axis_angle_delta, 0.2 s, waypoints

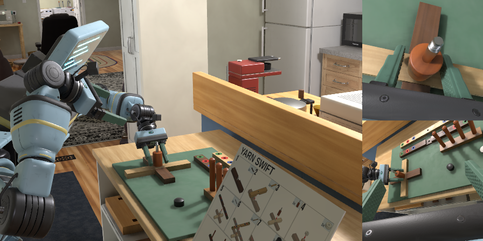R 397 -198 366, 60 63 -50, 48 -78 -41, 110. L 456 224 56, 33 -67 -66, -90 -44 -1, 48. Base. Camera 664 -1414 682, -7 96 -28, 100 6 -3

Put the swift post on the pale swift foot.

left rotation: -0.57 0.82 0.02 0.1; gripper: 5.2
base: 0.0 0.0 0.0
